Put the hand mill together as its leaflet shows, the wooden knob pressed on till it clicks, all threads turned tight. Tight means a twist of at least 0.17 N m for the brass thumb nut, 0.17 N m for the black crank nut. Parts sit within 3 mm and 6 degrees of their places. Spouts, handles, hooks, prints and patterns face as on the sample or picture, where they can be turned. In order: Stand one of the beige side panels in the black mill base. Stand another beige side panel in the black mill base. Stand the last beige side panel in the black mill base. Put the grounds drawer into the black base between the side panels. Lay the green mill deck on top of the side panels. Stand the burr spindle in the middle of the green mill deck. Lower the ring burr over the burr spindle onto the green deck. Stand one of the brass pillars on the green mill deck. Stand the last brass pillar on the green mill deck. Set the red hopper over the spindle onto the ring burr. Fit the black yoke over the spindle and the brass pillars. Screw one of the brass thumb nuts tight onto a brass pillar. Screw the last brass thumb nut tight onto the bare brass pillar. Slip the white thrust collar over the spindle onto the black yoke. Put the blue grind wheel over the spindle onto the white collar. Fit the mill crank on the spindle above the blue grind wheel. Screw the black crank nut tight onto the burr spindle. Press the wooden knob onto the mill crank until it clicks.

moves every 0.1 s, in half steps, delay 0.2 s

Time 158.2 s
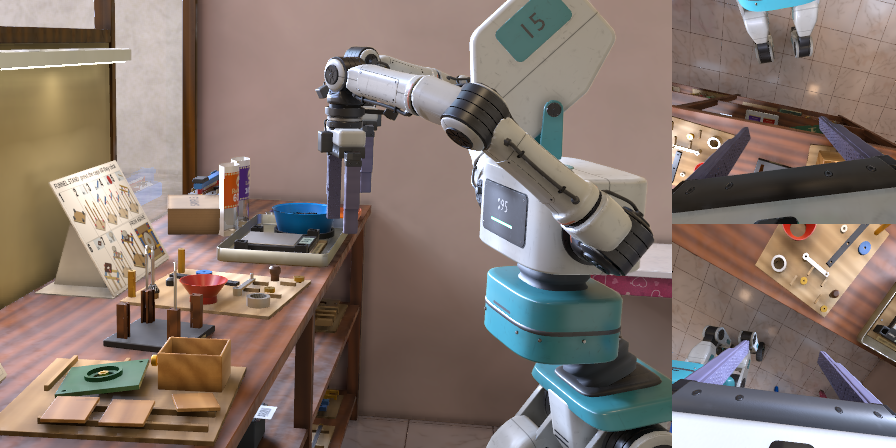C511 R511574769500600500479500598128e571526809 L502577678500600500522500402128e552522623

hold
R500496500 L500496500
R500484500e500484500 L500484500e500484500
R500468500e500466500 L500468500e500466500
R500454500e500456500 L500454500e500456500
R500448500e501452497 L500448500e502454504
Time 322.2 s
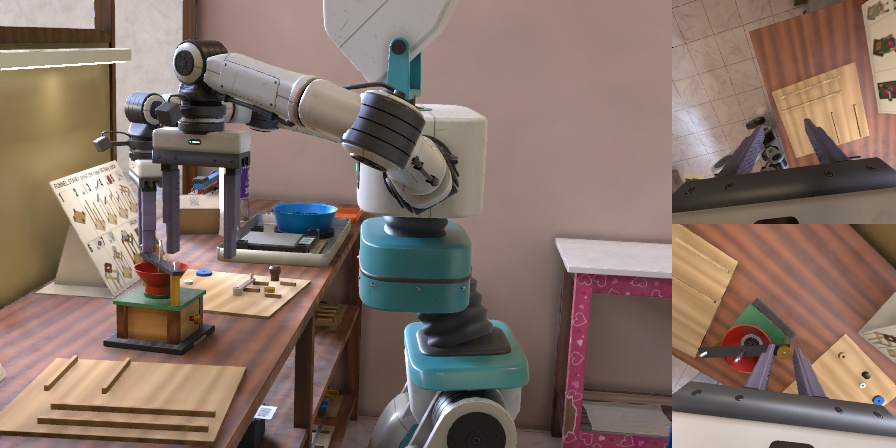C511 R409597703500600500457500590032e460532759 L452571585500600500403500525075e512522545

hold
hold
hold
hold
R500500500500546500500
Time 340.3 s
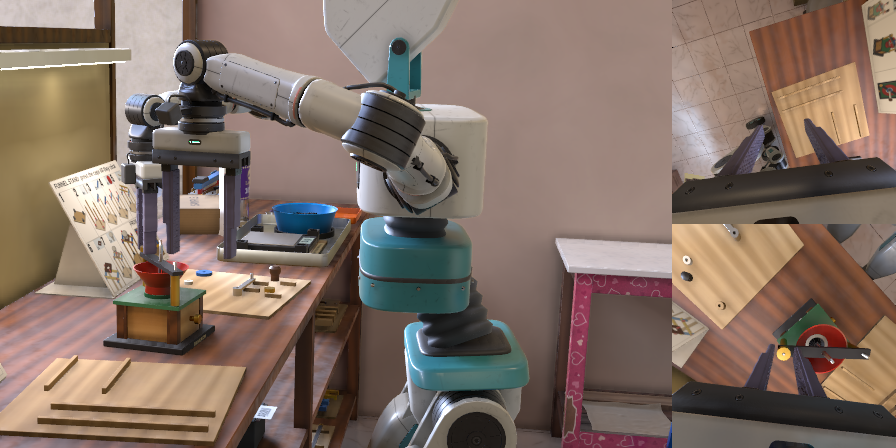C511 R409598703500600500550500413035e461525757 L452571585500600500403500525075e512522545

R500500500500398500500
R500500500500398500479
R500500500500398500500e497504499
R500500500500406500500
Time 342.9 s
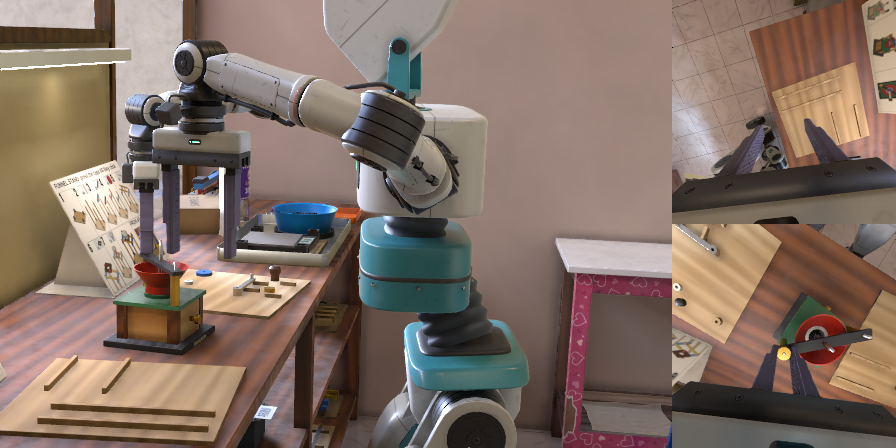C511 R409598703500600500519500402022e461525757 L452571585500600500403500525075e512521545

R500500500500512500500
R500500500500526500500
R500500500500524500500
hold
hold
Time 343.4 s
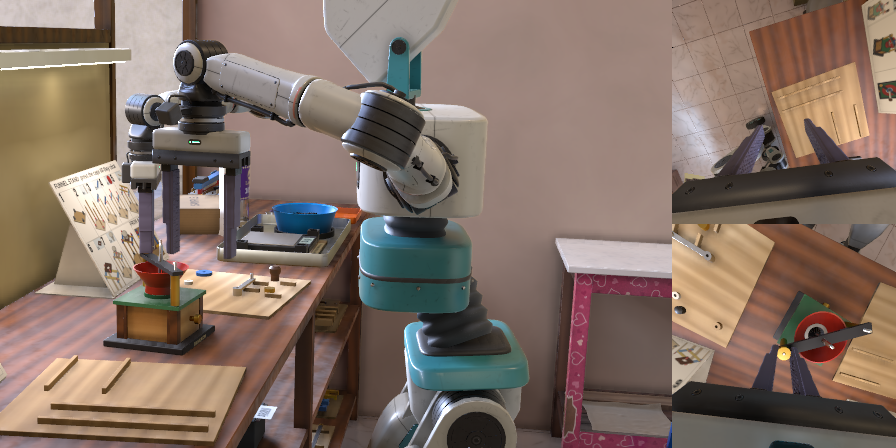C511 R409598703500600500509500400022e461524757 L452571585500600500403500525075e512521545

R500500500500504500516
hold
hold
hold
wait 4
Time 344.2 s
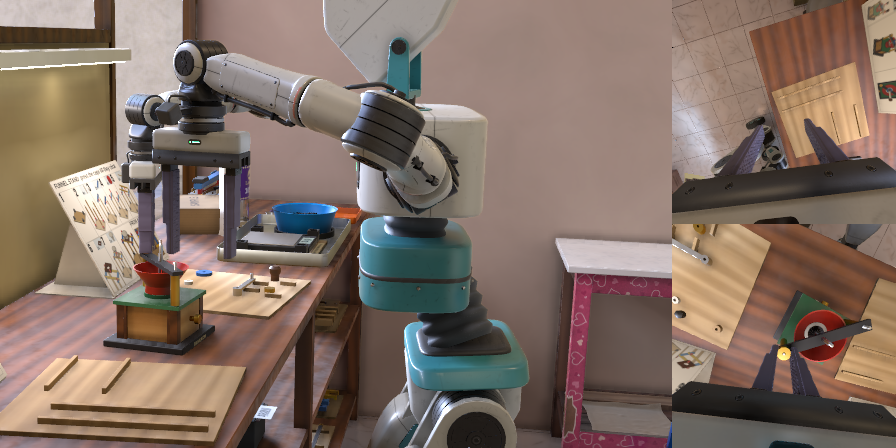C511 R409598703500600500507500400022e461524757 L452571585500600500403500525075e512521545

hold
hold
R500484500
R500464500500496500492
R503450501500490500500
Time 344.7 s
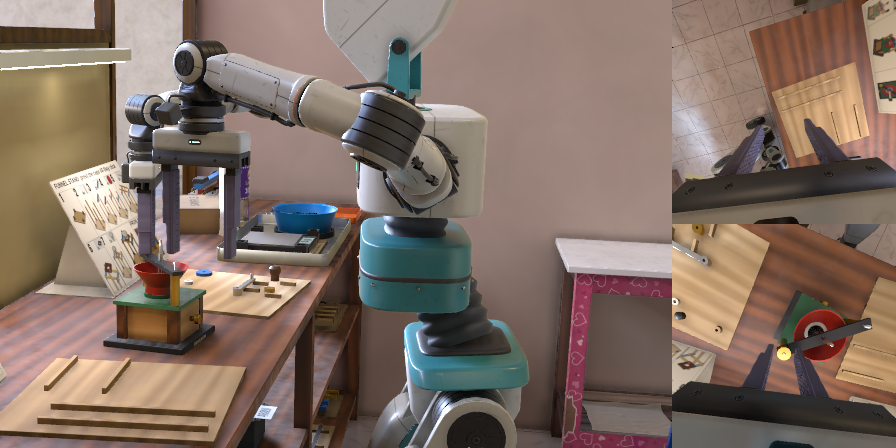C511 R409597703500600500506500400038e461524757 L452571585500600500403500525075e512521545

R505450507500482500500
R515472520500474500500
R527498532500468500500
R532512541500464500500
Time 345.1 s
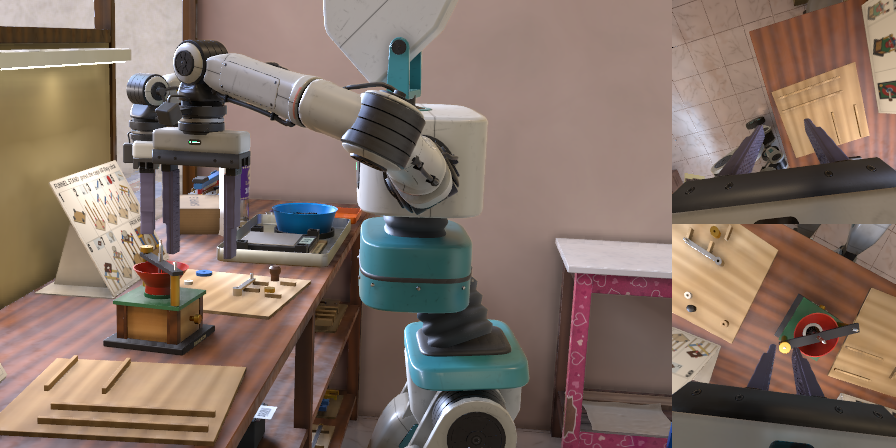C511 R410587704499600500516500401030e463520758 L452571585500600500403500525075e512521545

R535514542500462500500
R537516541499462498500e523502549
R535518542501462497500
R535518542502462499500
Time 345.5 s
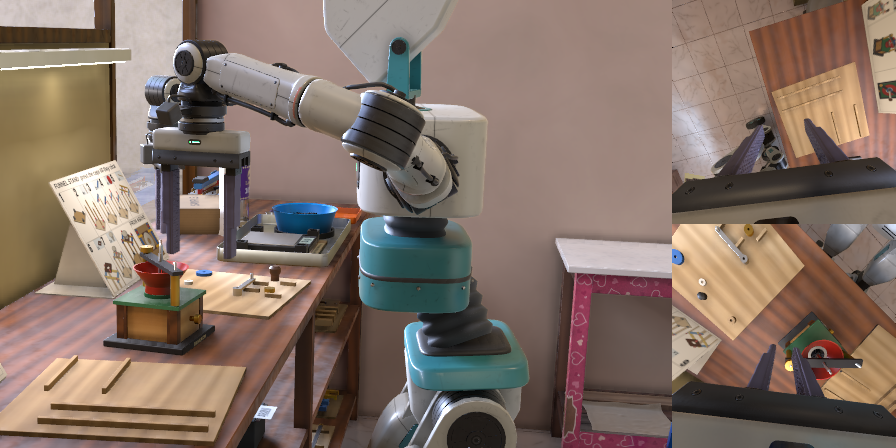C511 R417590713499600499542500409030e467521768 L452571585500600500403500525075e512522545

R535518542500464500500
R537516543499464498500
R536516544499462498500
R535516542502462499500
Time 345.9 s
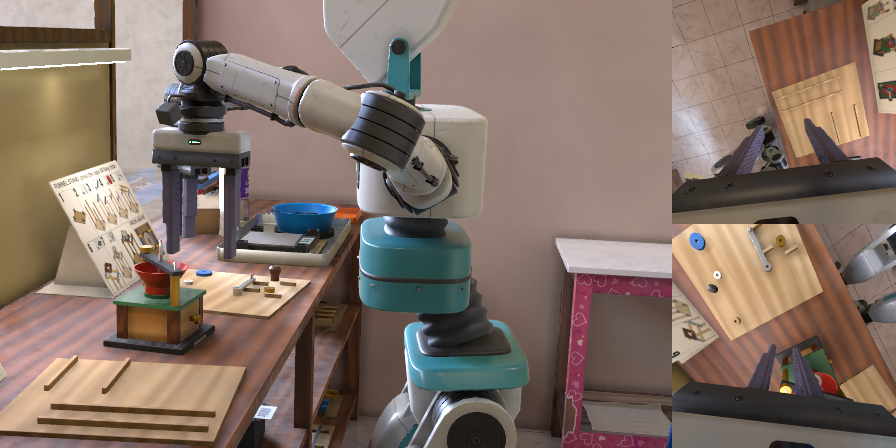C511 R425594722499600499566500425030e472523779 L452571585500600500403500525075e512522545

R537518541502462499500
R535518542500462500500
R535516542500462500500
R535516542502462499500
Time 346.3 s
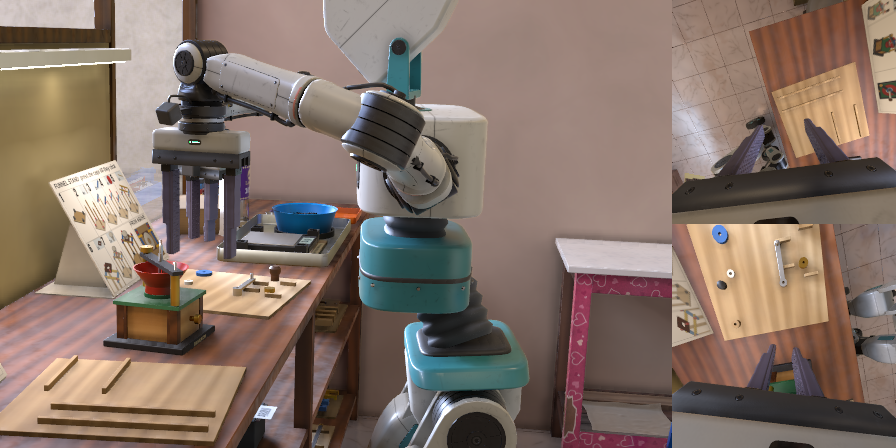C511 R432597730500600500583500444030e479526789 L452571585500600500403500525075e512522545

R535516542501464497500
R535516542499464498500
R535518542500462500500
R537518541502462499500e546510533
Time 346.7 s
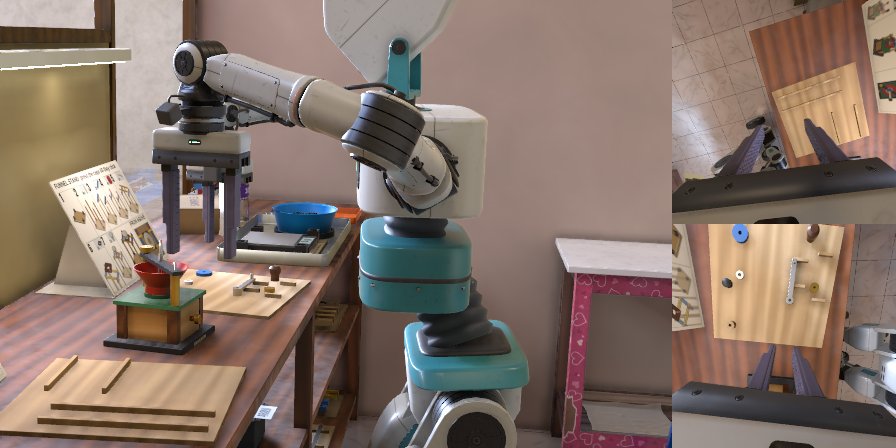C511 R440601741500600500596500474030e487530798 L452571585500600500403500525075e512522545

R535516542502462499500
R535516542500462500500
R536518544499462498500
R535516542501462497500
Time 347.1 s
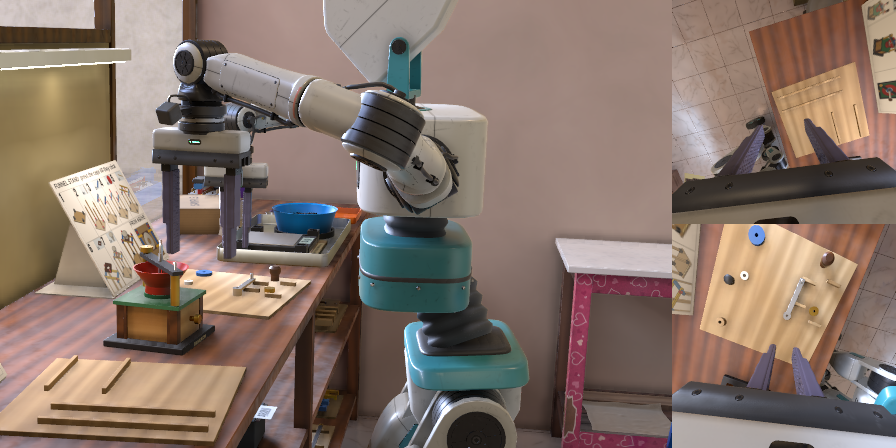C511 R447604749499600500600501499030e498533805 L452571585500600500403500525075e512521545

R535516542502462499500
R537518541500462500500
R537518541500462500500
R534522540502462499500
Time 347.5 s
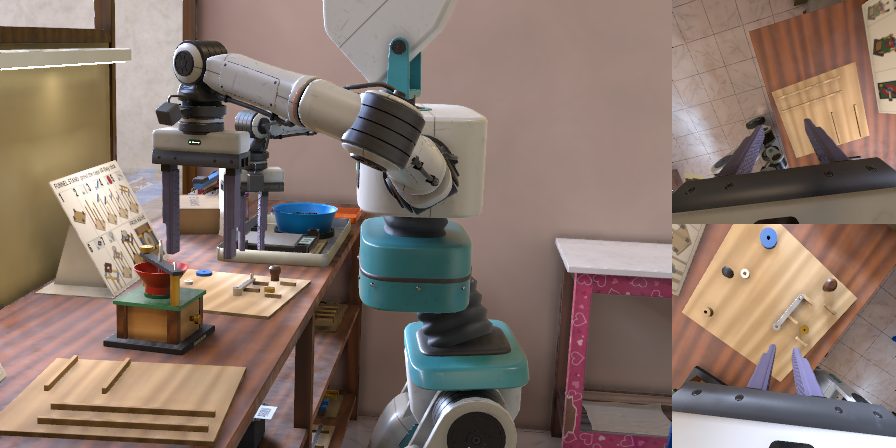C511 R455608758500600500596500528030e509538810 L452571585500600500403500525075e512521545

R531530537502464499500
R523548529500468500500
R514562518500472500500
R506554508502480499500
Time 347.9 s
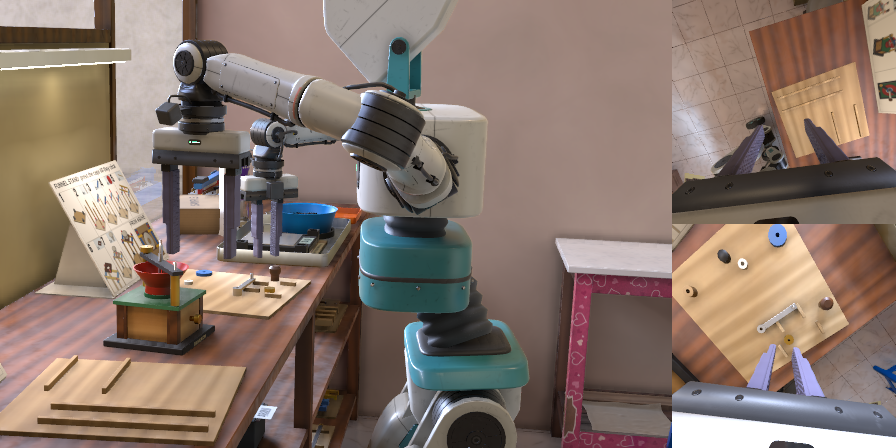C511 R463614768500600500583500556030e521543814 L452571585500600500403500525075e512521545

R501538502502488499500
R500518500
hold
hold
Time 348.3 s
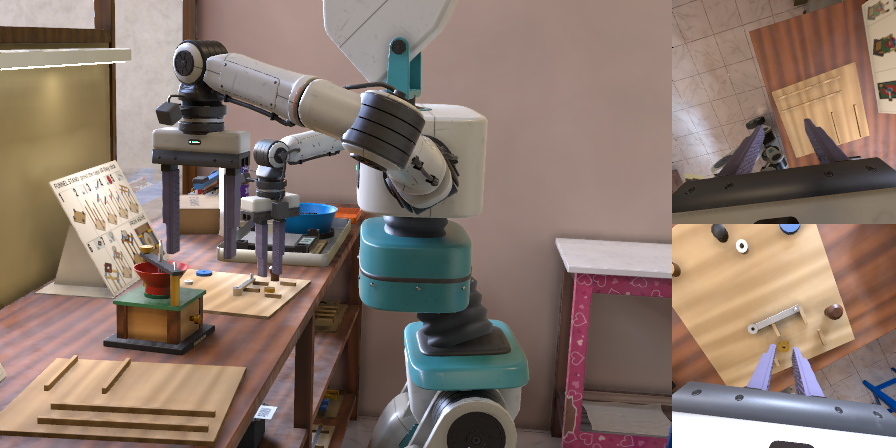C511 R464625769500600500574499567030e523545814 L452571585500600500403500525075e512521545

hold
R499510498
R499522498
R500532500
R499532498
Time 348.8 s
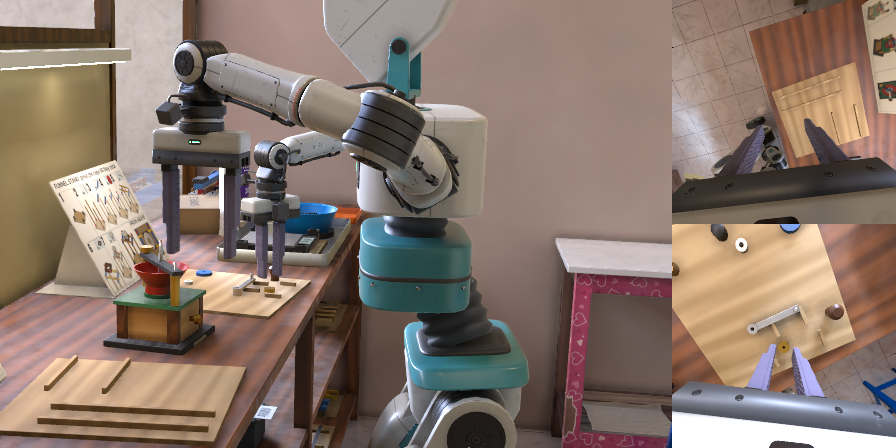C511 R464626769500600500574500567030e523545814 L452571585500600500403500525075e512521545

R499528498
R500520500
R501510502
hold
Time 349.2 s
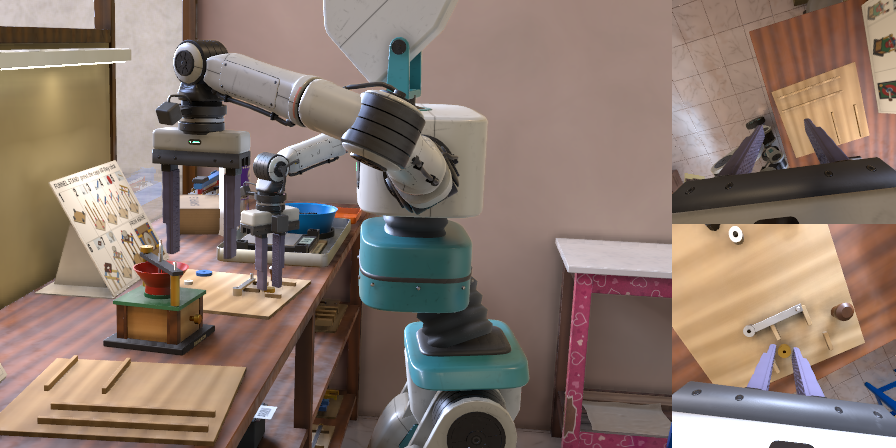C511 R464632769500600500575499567030e521546814 L452571585500600500403500525075e512521545

R500500500
R500500500498500501480
hold
R500500500500500500500
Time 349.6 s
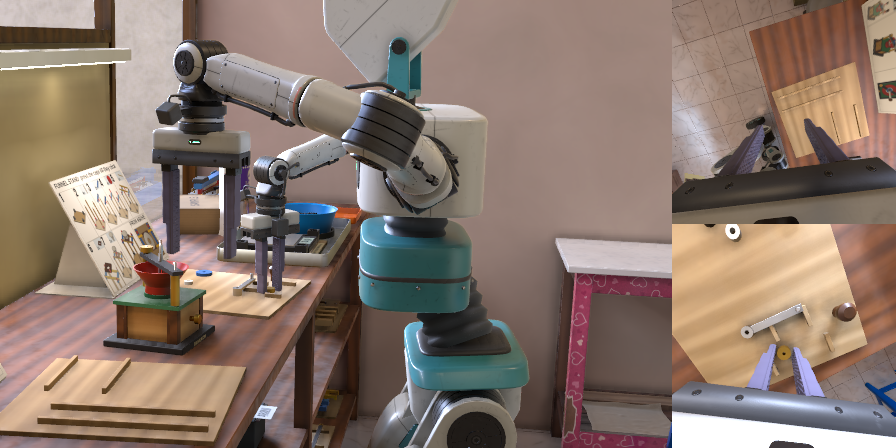C511 R464634769500600500575500567030e521546814 L452571585500600500403500525075e512521545

hold
hold
hold
hold
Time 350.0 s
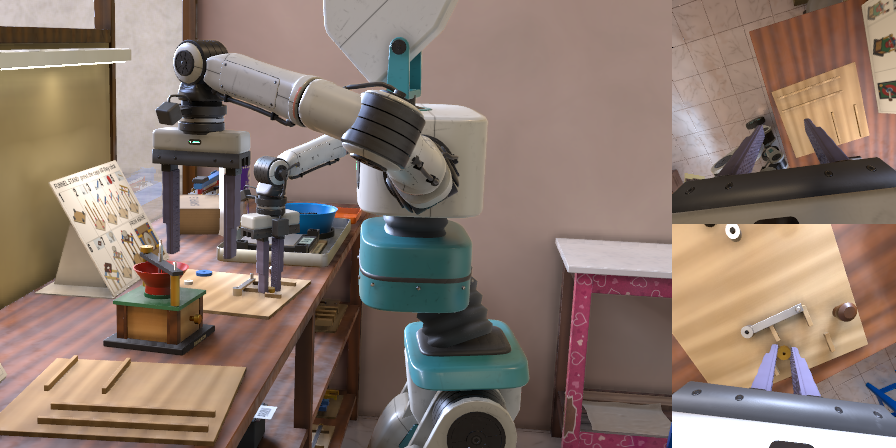C511 R464634769500600500575500567024e521546814 L452571585500600500403500525075e512521545

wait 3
R500482500500498500500
R499462498500496500500
R498442494500492500500
R494432485500488500500
R486440460500480500500e463478494 Le502500499
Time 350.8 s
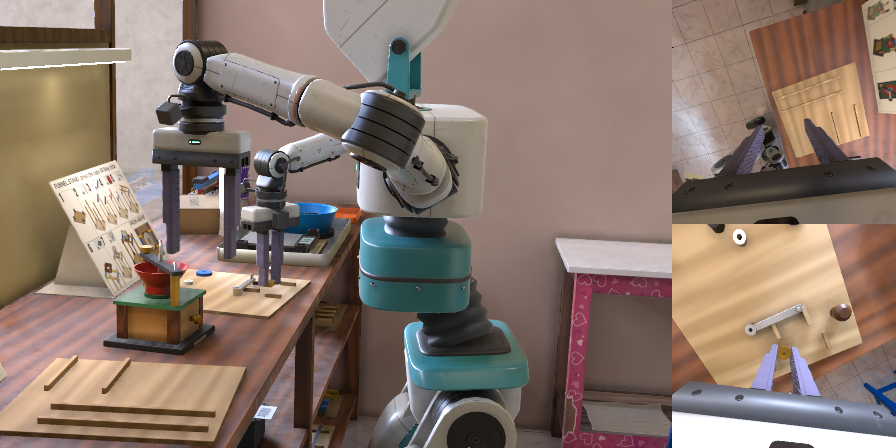C511 R464628769500600500573500568024e522546814 L452571585500600500403500525075e512521545

R475454435500474500500
R468460418502468499500
R465462406499464498500
R463464403497464499500
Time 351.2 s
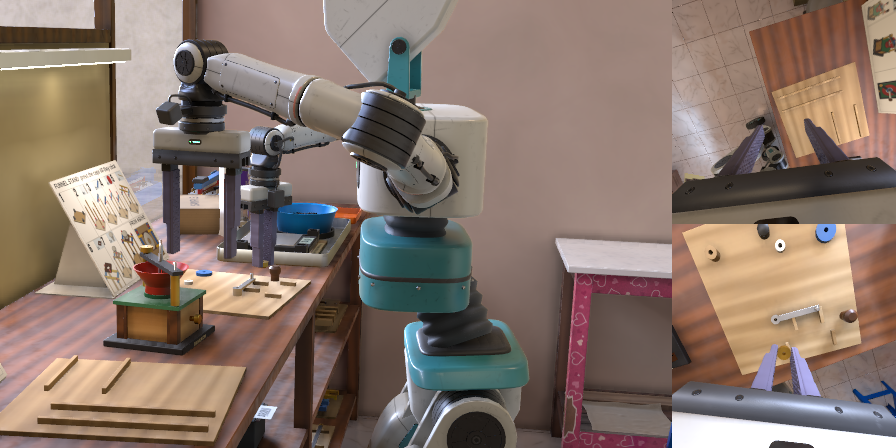C511 R460616758500600500561500579024e515541812 L452571585500600500403500525075e512521545

R463464403498464501500e409462447
R463464403498464501500e414460440
R463462401498464501500
R463462401498464501500
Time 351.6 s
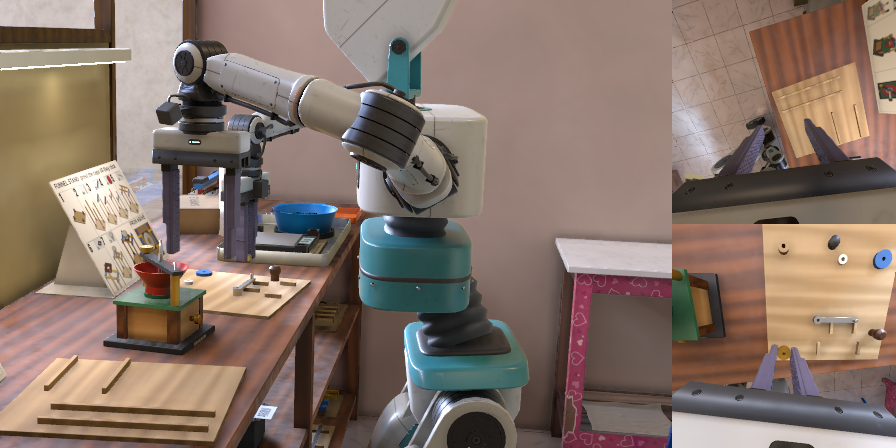C511 R452608737500600500536500593024e493534803 L452571585500600500403500525075e512521545

R463464403500464500500
R464464404500464500500
R465464402498464501500e447476416
R463464403498464501500
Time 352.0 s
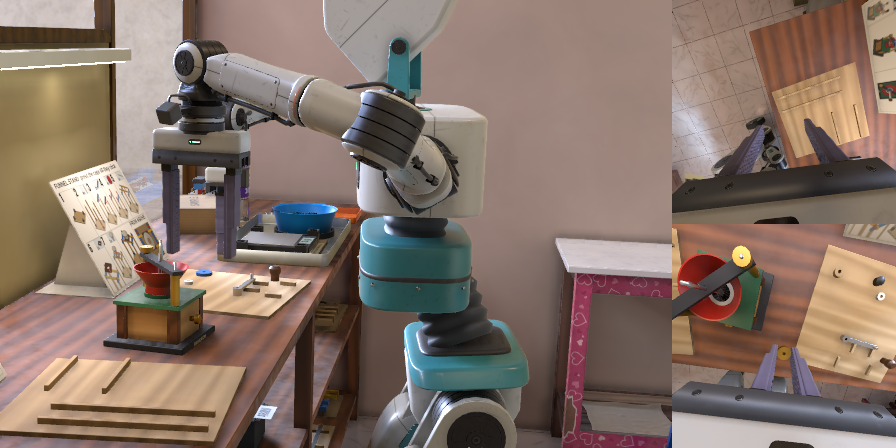C511 R444600716501600501510499600024e476527786 L452571585500600500403500525075e512521545

R463462403499464503500
R463462403499464503500
R464464404498464501500
R467466410498466501500
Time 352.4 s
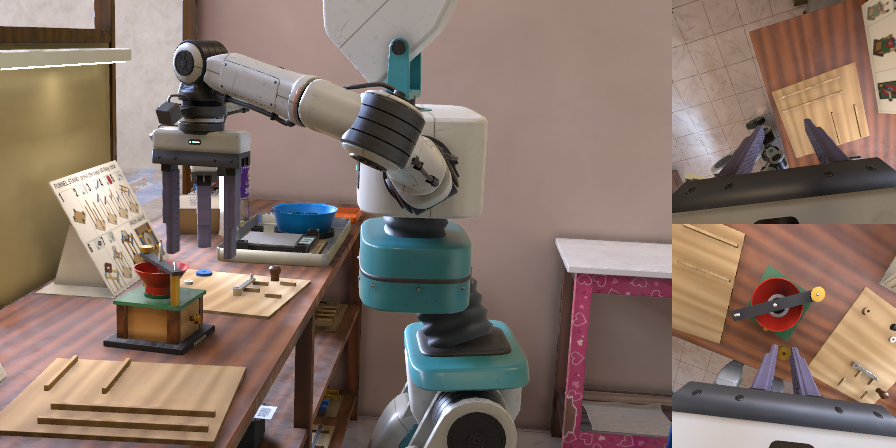C511 R437591694501600500482500598024e465523766 L452571585500600500403500525075e512521545

R470474417499468503500
R476496438499474503500
R483520459500480500500
R490532480498488501500e494512481
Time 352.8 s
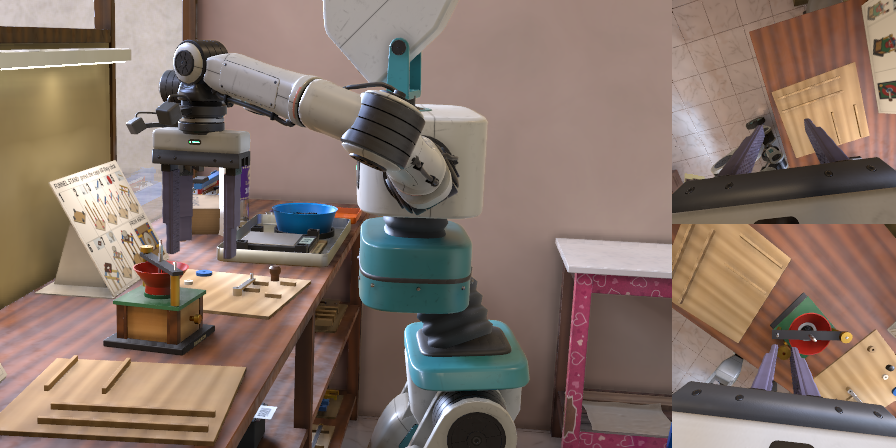C511 R430585677501600500460500592024e460522745 L452571585500600500403500525075e512521545

R495532493499494503500
R500520500
hold
hold
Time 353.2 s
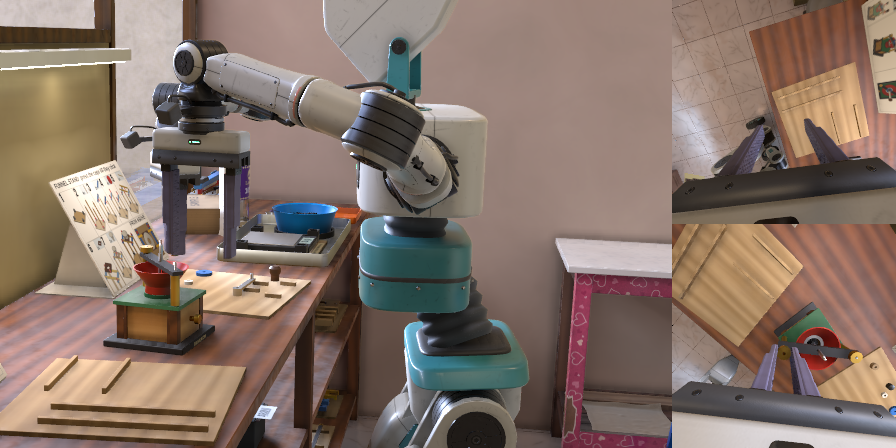C511 R428591671500600500450500587024e459524740 L452571585500600500403500525075e512521545

hold
R501500502
R501504502
R500510500
R500512500
R500510500
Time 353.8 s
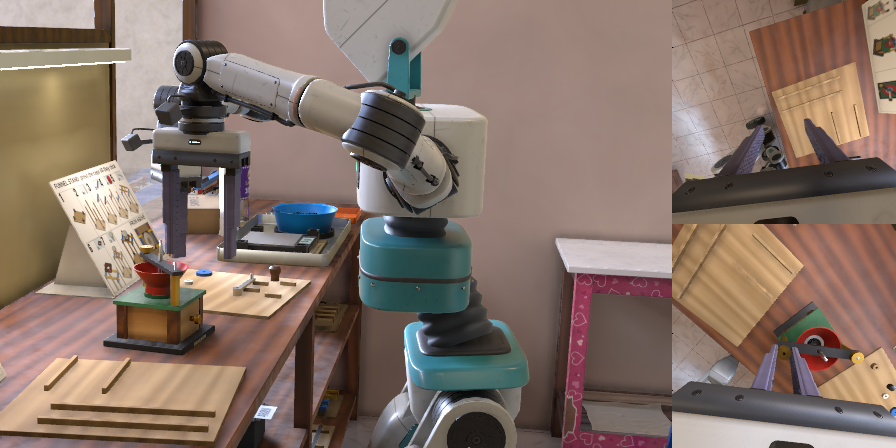C511 R428592671500600500451500587024e458525740 L452571585500600500403500525075e512521545

R500510500
R500510500
R500510500
R500510500
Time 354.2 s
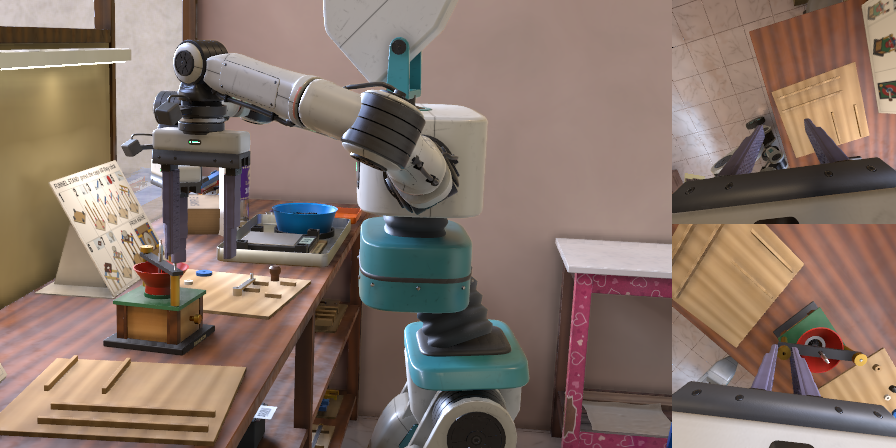C511 R428594671500600500451500587024e458526740 L452571585500600500403500525075e512521545

R500510500
R500508500
hold
hold
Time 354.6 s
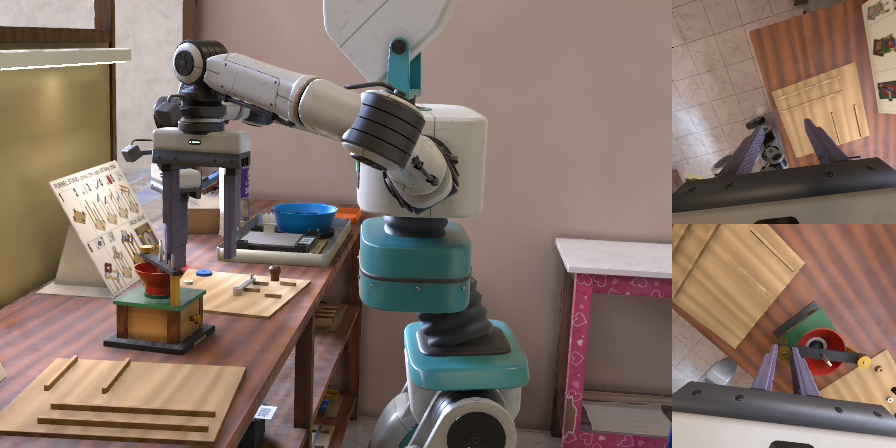C511 R428597671500600500451500587024e458527740 L452571585500600500403500525075e512521545

R500502500502544499500
R500504500502590499500
R500504500500608500500
R500504500500608500500e506480498
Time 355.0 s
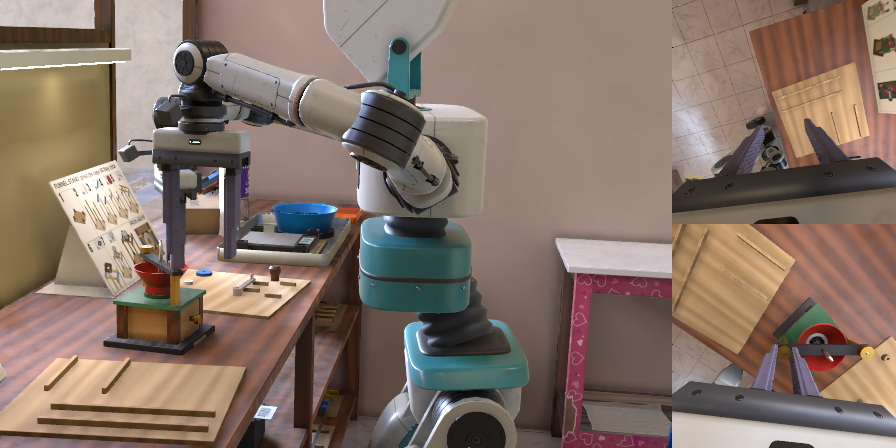C511 R428597671500600500471500596024e458527740 L452571585500600500403500525075e512521545

R500504500500608500500
R500504500500610500500
R500504500500610500500
R501504502500608500500
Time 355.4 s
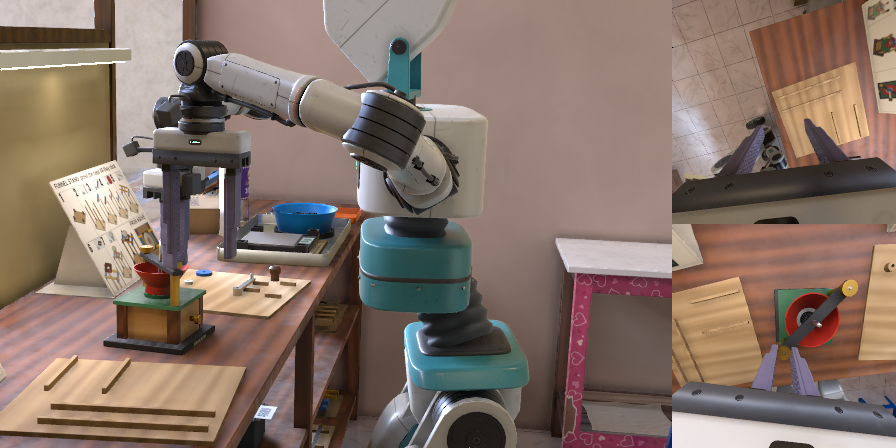C511 R428597671500600500550500587024e459524739 L452571585500600500403500525075e512521545

R501504502500608500500
R501504502502610499500
R500504500502610499500e508480492
R501504502500608500500
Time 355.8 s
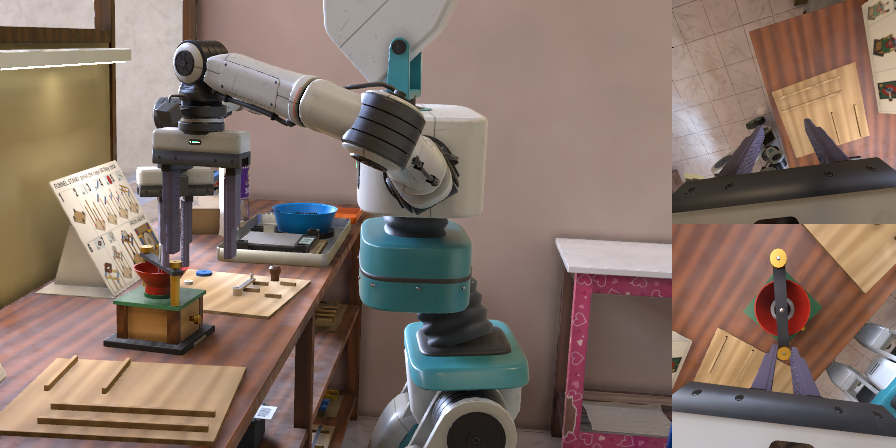C511 R428597671500600500597500522024e460521739 L452571585500600500403500525075e512521545

R501504502500608500500
R501504502502608499500
R501504502502608499500e509478485
R501504502502610499500
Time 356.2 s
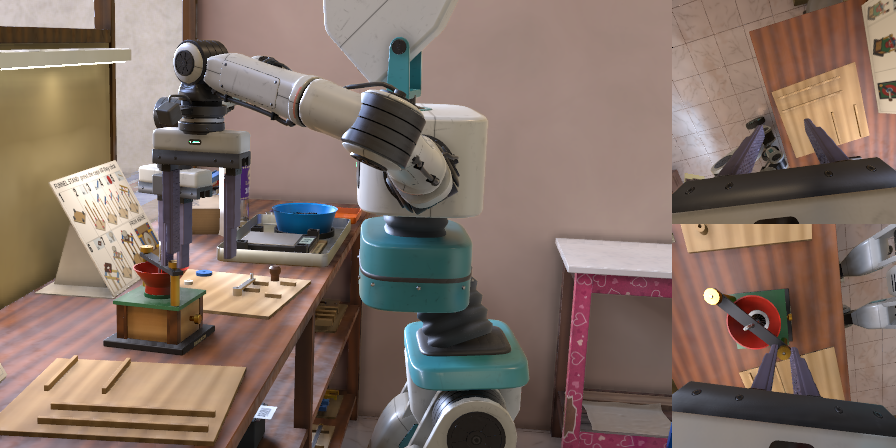C511 R428597671500600500583500444024e461517738 L452571585500600500403500525075e512521545

R501504502502610499500
R501504502500608500500
R501504502500608500500
R501504502502608499500e514476481
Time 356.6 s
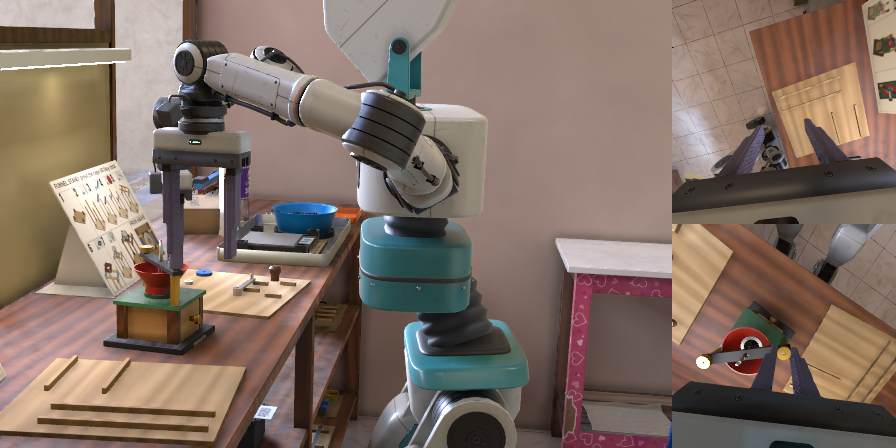C511 R428597671500600500515500401024e463512735 L452571585500600500403500525075e512521545

R501504502502608499500
R500504500500608500500
R501504502500608500500
R501504502502608499500
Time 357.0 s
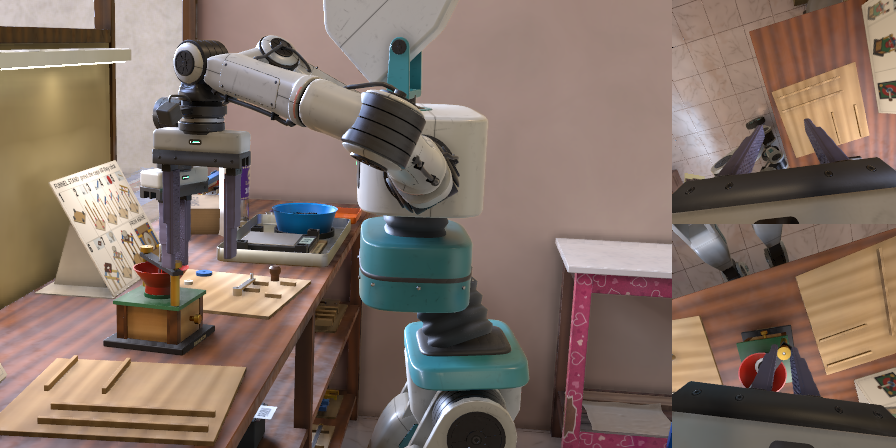C511 R428597671500600500439500421024e466507732 L452571585500600500403500525075e512521545

R500504500502610499500
R500504500500602500511e519478473
R500502500500562500500
R500502500502514499500
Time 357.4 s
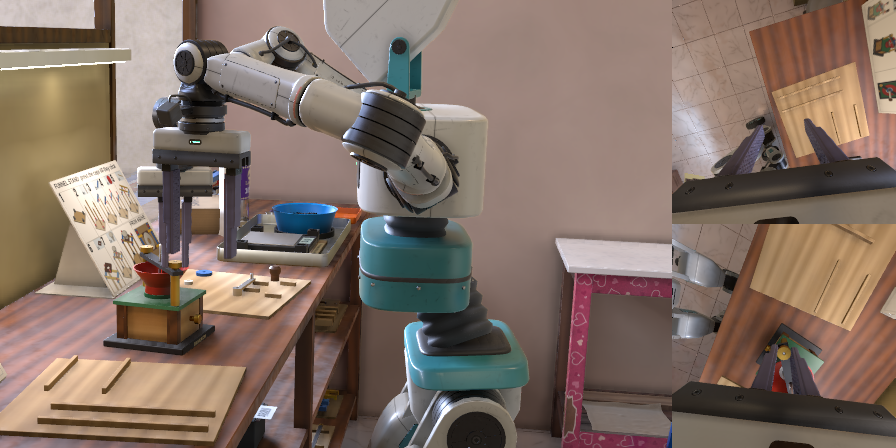C511 R428597671500600500400500491024e469503728 L452571585500600500403500525075e512521545

R500500500500458500500
R500500500500412500500
R500500500500394500500
R500500500500392500500
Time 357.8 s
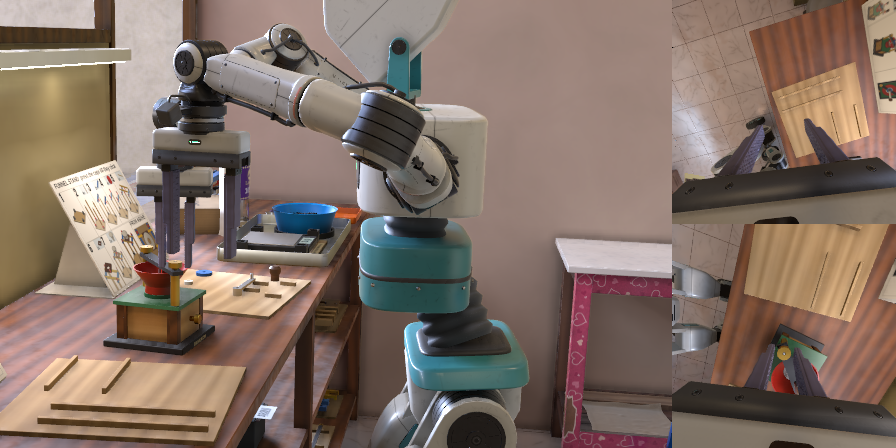C511 R428597671500600500401500486035e470501727 L452571585500600500403500525075e512521545

R500500500500390500500
R500500500500390500500
R500500500500392500500
R500500500500392500500
